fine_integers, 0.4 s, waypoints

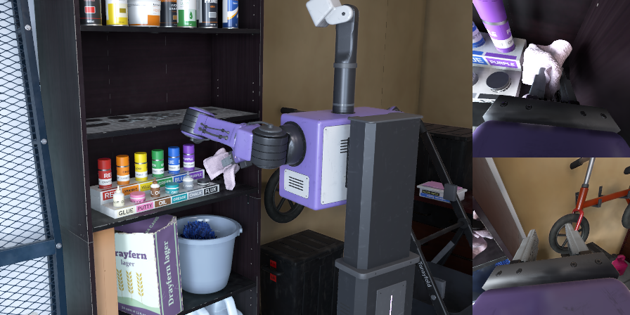R 462 -208 953, 99 -17 0, -17 -99 0, 55. L 627 34 963, 89 13 -44, 15 -99 0, 25. Base. Camera -1059 1059 1422, 83 -52 -22, -53 -85 0
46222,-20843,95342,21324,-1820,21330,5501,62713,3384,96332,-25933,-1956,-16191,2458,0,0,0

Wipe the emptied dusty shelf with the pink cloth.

46220,-20854,95326,21324,-1821,21331,5501,58198,3436,100076,-26208,-1600,-16122,1477,-1,0,1
